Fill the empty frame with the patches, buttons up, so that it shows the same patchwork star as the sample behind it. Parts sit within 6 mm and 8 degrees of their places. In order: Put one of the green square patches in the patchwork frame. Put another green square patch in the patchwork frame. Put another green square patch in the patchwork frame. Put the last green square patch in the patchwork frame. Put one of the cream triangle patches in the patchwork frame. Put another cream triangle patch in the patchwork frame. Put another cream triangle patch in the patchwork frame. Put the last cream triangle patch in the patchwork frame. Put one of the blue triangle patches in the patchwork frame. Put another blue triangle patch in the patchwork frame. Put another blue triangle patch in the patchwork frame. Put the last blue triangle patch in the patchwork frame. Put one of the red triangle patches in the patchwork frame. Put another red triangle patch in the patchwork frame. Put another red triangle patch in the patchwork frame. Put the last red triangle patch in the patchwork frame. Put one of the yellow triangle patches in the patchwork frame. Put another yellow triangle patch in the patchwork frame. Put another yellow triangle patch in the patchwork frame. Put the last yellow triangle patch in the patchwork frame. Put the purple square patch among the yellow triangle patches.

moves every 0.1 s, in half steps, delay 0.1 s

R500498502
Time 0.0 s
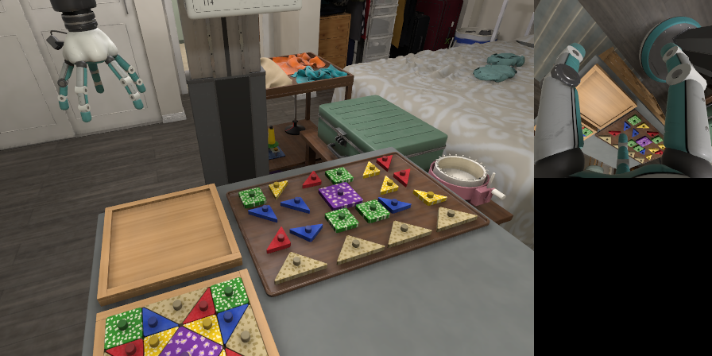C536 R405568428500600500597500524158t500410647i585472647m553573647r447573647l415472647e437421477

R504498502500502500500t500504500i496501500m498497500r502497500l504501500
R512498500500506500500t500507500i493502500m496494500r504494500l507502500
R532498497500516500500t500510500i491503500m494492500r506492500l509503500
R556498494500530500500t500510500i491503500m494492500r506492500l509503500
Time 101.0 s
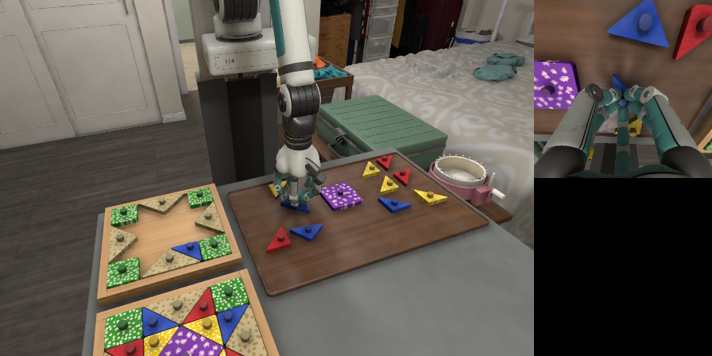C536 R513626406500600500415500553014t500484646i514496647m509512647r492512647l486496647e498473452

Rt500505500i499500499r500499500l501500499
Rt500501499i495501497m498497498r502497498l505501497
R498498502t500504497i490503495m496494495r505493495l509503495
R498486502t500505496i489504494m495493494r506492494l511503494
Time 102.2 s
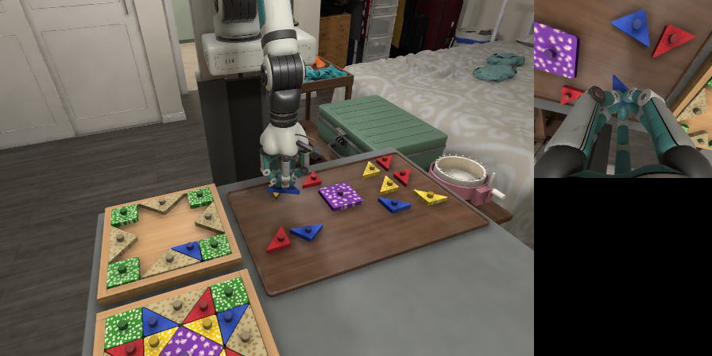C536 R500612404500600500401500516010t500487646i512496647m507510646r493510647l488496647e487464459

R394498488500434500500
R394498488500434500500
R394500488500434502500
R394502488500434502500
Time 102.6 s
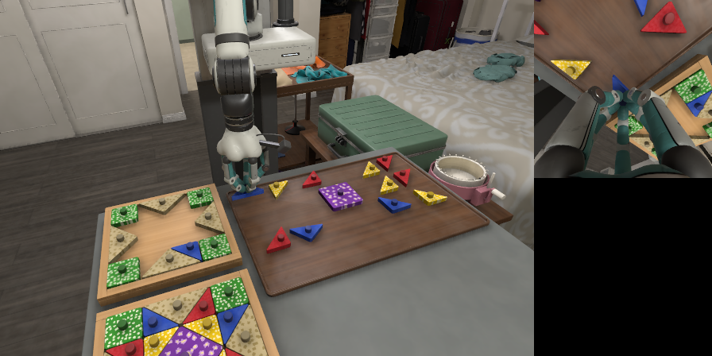C536 R480612401501600500404501473010t500487646i511496647m507510646r493510647l488496647e478464458

R398504488500434500500
R412506491500436500500
R430508494500440502500
R456506494500454502500
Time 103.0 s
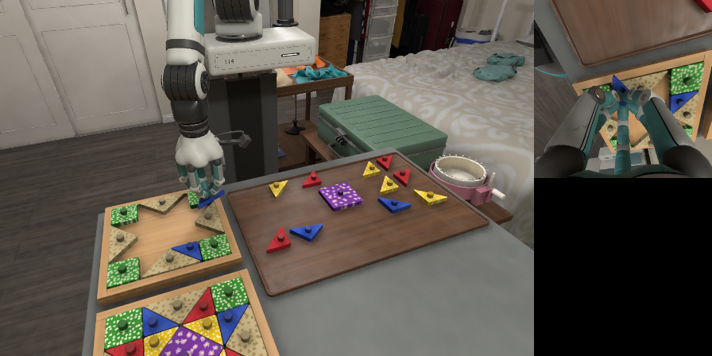C536 R458613399501600500428501430010t500487646i511496647m507510646r493510647l488496647e466466456

R478506499500472502500
R492504500
R498504500498498500500
R500504502
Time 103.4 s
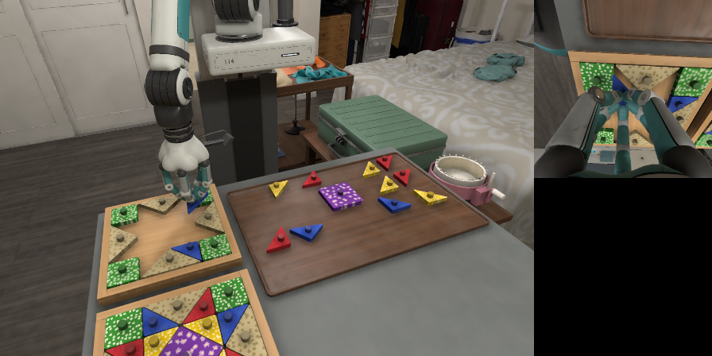C536 R452615398500600500447500415010t500487646i511496647m507510646r493510647l488496647e463468454

R500502502500500500500
R502500502
Ri491502495r505494495l508503495
hold
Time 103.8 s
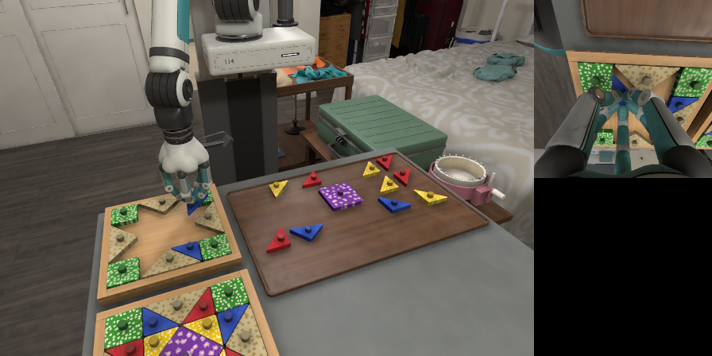C536 R452615398500600500447500415010t500487646i511496647m507510646r493510647l488496647e463468454

hold
hold
hold
R500498504
hold
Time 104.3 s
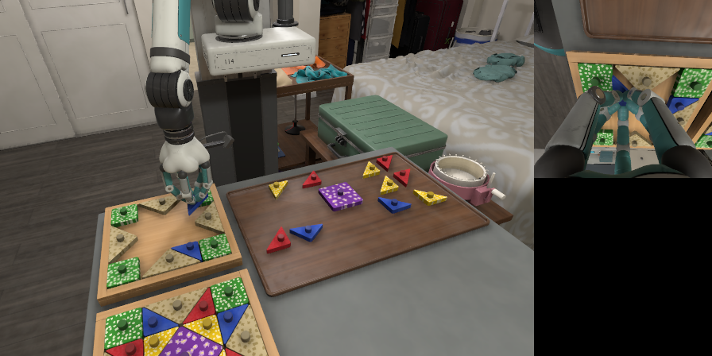C536 R452615398500600500447500415010t500487646i511496647m507510646r493510646l488496647e463468454

R500498502
hold
hold
R500508502
R500516502
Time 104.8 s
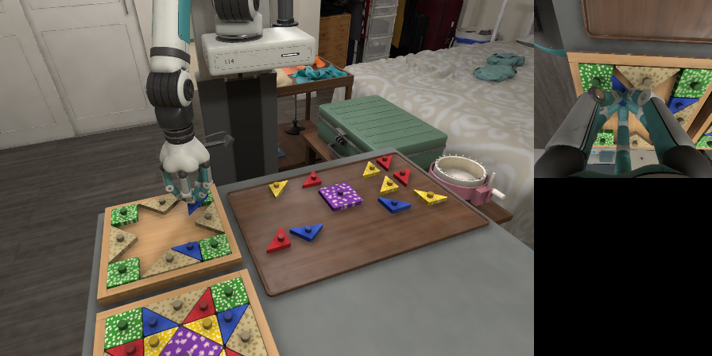C536 R452616398500600500447500415010t500487646i511496647m507510646r493510646l488496647e463469454

R500522500
R500522500
R502520506
R506514508t500503498i494502497m496495497r504496497l506502497
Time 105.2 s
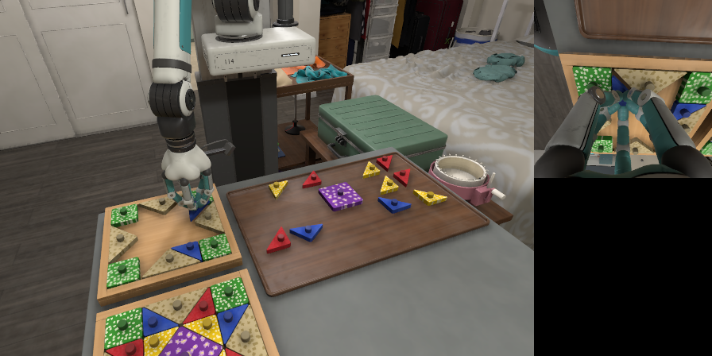C536 R452621398500600500447500415010t500487646i511496647m507510646r493510646l488496647e463472451

R506508506t500501499i498501499m499498499r501499499l502501499
R502504504t500499500i501500500m500501500r500501500l499500500
Rm501501500
Rt500499500i501500500r500501500
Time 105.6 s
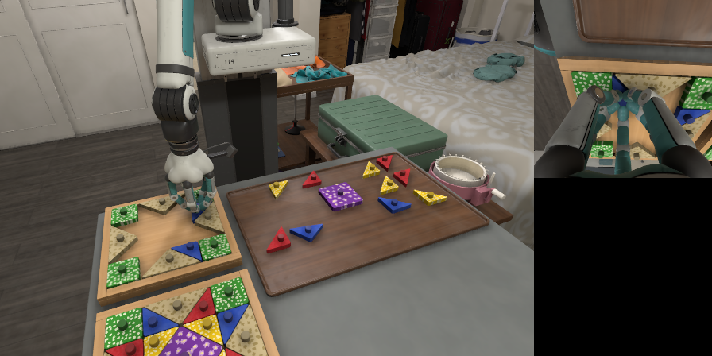C536 R453623399500600500447500415012t500486646i512496647m508511647r492512646l487496647e463473450

Rt500499500i501499500m501501500r499501500l499500500
Rt500497500i503499500m502502500r498502500l497499500
Rt500498500
Rm501502500
Ri503499499l498499500
R500488502t500499500
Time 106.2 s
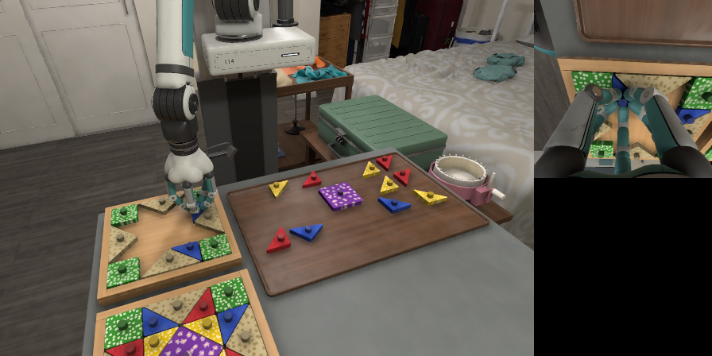C536 R453623399500600500447500415018t500483646i516495647m510514646r490514646l484495647e463473450

R500478502r499501500
R504466502i501500500m501501500
R510460500t500498500i502499500m502502500r498502500l498499499
R532464501t500497500i503499500m502503500r498503500l497499499
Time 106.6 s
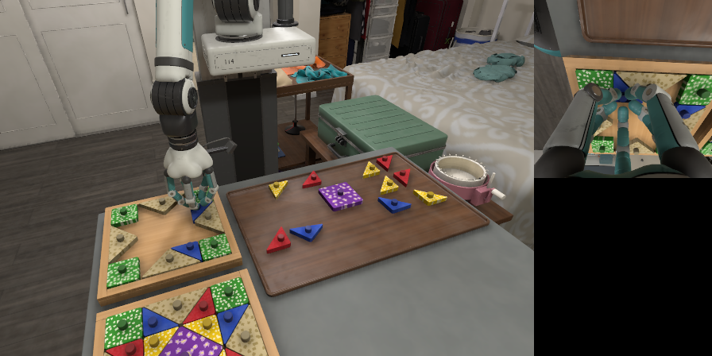C536 R453619399500600500447500415019t500482646i517494646m510514646r490514646l483495647e464470453

R558474502r498502500l498499500
R590486503500502500500
R612494504
R624498504500502500500
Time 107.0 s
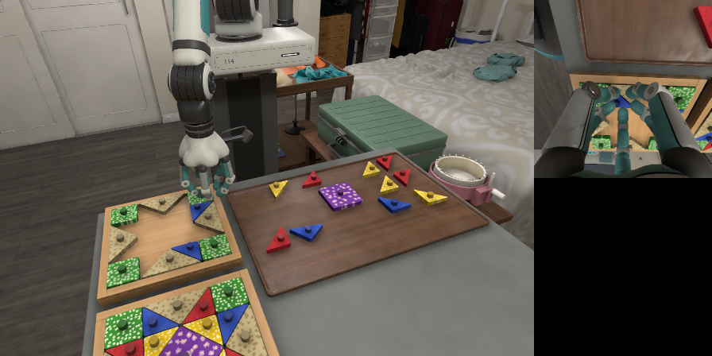C536 R469613399500600500446500416025t500479646i520494646m512517646r488517646l480494646e474465456

R628498504
R628498504500502498500
R628498504
R628500502
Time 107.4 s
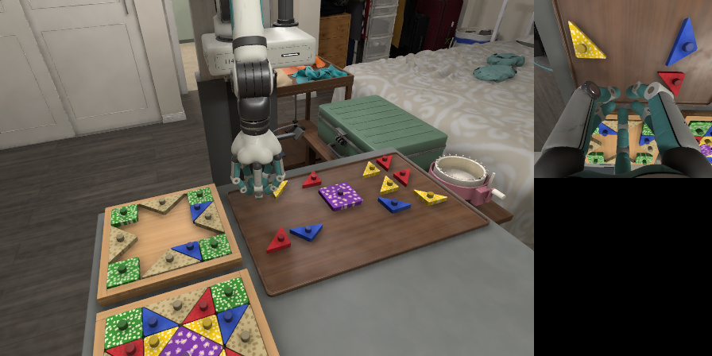C536 R494613400499600500445500417026t500479646i520493646m512517647r488517646l480494647e485466456

R628500502500502498500
R626498504
R626498502
R626498502500502498500
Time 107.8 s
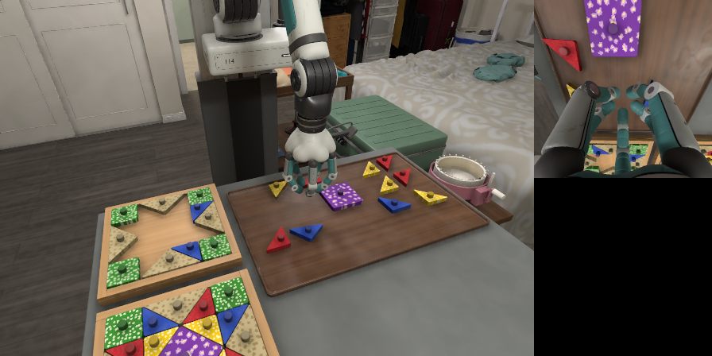C536 R522613400499600500444500417026t500479646i520493646m512517647r488517646l480494647e500469457

R626498502
R626498504
R622498504500502498500
R604498504
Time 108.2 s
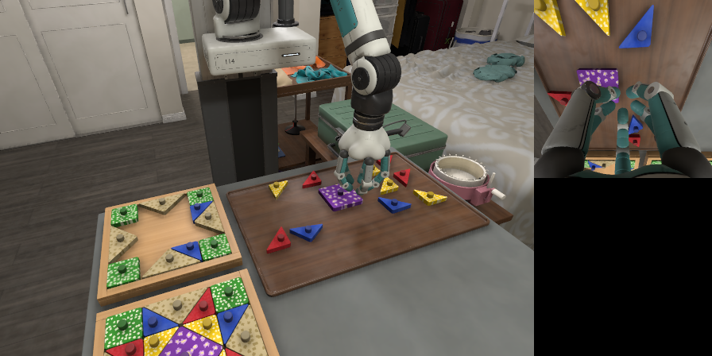C536 R555613401500600500443500418026t500479646i520493646m512517647r488517646l480494647e517477459

R582500503498502498500
R550500502
R524498501
hold
